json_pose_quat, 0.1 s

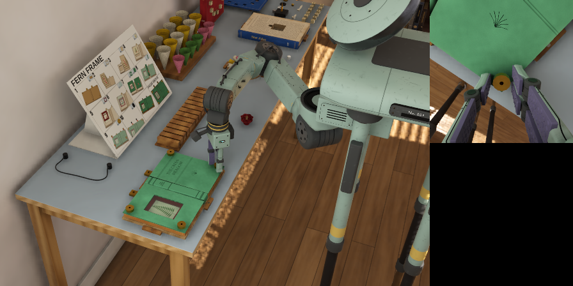R 509 102 49, 0 0 -100, 63 -78 0, 31. Base. Camera 32 1347 1220, 28 -72 -63, -93 -38 1
{"arm": {"position": [0.509, 0.102, 0.049], "rotation": [0.000, 0.943, 0.333, 0.000], "gripper": 0.031}, "base": [0.000, 0.000, 0.000]}

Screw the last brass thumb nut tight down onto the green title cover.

{"arm": {"rotation": [0.000, 0.997, 0.072, 0.000], "gripper": 0.020}}
